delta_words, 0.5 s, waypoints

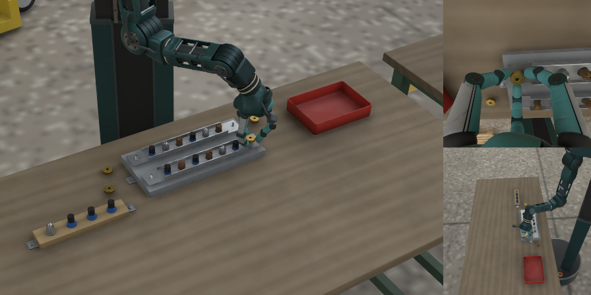R 120 1184 1523, -1 100 1, -100 -1 3, 28, tips 0 -22 152, 20 12 153, -18 11 152. Base. Camera 1229, 2 63 78, 100 -4 0

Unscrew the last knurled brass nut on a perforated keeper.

R right 1 up 1 near 1 tipnear 1 cw 7 close 22t500509498i491494496m510495497 B500500500
